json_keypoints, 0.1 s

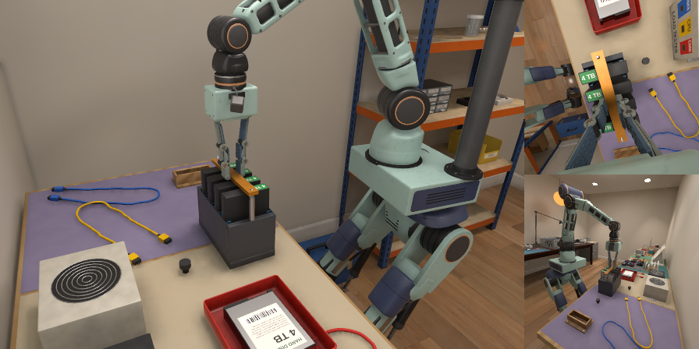R 491 43 193, 0 1 -100, 99 15 0, 21. Base. Camera 696 808 569, -30 -84 -44, -94 33 1
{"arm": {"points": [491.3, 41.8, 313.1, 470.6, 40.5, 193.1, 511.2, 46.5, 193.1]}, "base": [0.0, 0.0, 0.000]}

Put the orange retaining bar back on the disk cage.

{"arm": {"points": [490.9, 42.4, 311.1, 480.0, 41.8, 191.1, 499.8, 44.7, 191.0]}, "base": [0.0, -0.1, 0.000]}
